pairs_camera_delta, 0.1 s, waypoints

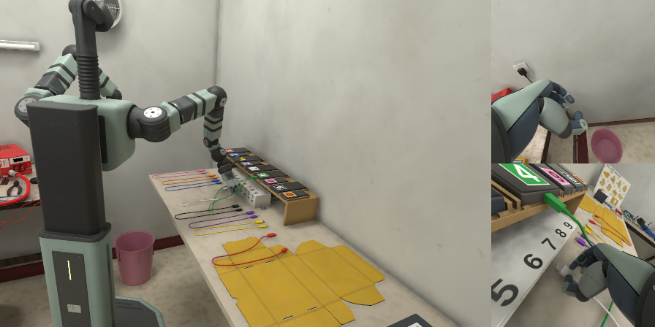R -36 143 1444, 19 87 45, 41 35 -84, 5, tips 12 26 93, 15 49 93, 5 38 53, -8 36 47. L -640 -174 1680, 25 71 66, 78 27 -57, 11, tips 15 -23 90, 14 -56 91, 6 -36 62, -8 -34 55. Base. Camera 647, 8 -94 -33

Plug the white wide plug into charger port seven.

R: position x=-21 y=-1 z=+12 rotation rx=+0.2 ry=+0.3 rz=+0.3 grip=-5 thumb thumb_x=+4 thumb_y=+19 thumb_z=-11 index index_x=+4 index_y=-17 index_z=-11 middle middle_x=+0 middle_y=-1 middle_z=+0 ring ring_x=+0 ring_y=-1 ring_z=+1 | L: position x=+0 y=+0 z=+0 rotation rx=+0.0 ry=-0.1 rz=-0.1 grip=+1 thumb thumb_x=+0 thumb_y=+1 thumb_z=+0 index index_x=+0 index_y=+1 index_z=+0 middle middle_x=+0 middle_y=+0 middle_z=+0 ring ring_x=+0 ring_y=+0 ring_z=+0 | base forward=+1 left=-1 turn_left=+0.0
